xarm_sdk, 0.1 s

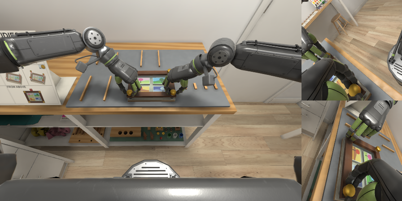R 423 -102 69, -1 -1 -100, 33 94 -1, 22, tips 11 31 123, 25 67 125, 6 68 125, -10 43 55, -22 42 50. L 424 93 70, -1 0 -100, 34 94 0, 21, tips 22 -31 124, 23 -68 125, 4 -66 124, -11 -43 56, -22 -42 51. Base. Head 0 54. Camera 95 0 455, 59 0 -81, 0 -100 0
right.set_servo_cartesian([422.8, -102.4, 69.4, -179.4, -0.4, 160.5])
right.set_gripper_position(192)
right.move_thumb(11.2, 30.7, 123.1)
right.move_index(25.1, 66.7, 124.7)
right.move_middle(5.8, 68.0, 124.7)
right.move_ring(-10.4, 43.1, 55.5)
right.move_little(-21.9, 41.7, 50.4)
left.set_servo_cartesian([423.6, 93.4, 69.5, -180.0, -0.4, 159.9])
left.set_gripper_position(183)
left.move_thumb(22.0, -30.8, 123.5)
left.move_index(23.4, -67.5, 124.8)
left.move_middle(4.4, -65.5, 123.9)
left.move_ring(-10.5, -42.9, 55.9)
left.move_little(-22.0, -42.2, 51.2)
base.move(0.0, 0.0, 0.0)
head.move(-0.1, 54.0)

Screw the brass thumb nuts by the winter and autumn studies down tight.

right.set_servo_cartesian([423.5, -102.4, 78.9, -179.4, -0.4, 160.1])
right.set_gripper_position(215)
right.move_thumb(12.1, 31.1, 122.3)
right.move_index(25.0, 68.5, 124.6)
right.move_middle(5.8, 69.1, 124.7)
right.move_ring(-10.6, 43.5, 55.4)
right.move_little(-21.5, 41.7, 50.3)
left.set_servo_cartesian([423.9, 92.7, 79.1, -180.0, -0.3, 159.8])
left.set_gripper_position(210)
left.move_thumb(21.1, -30.3, 122.5)
left.move_index(23.5, -69.9, 124.9)
left.move_middle(4.0, -67.8, 124.0)
left.move_ring(-10.7, -43.2, 55.5)
left.move_little(-21.3, -41.5, 52.0)
base.move(0.1, 0.0, 0.0)
head.move(0.0, 53.9)
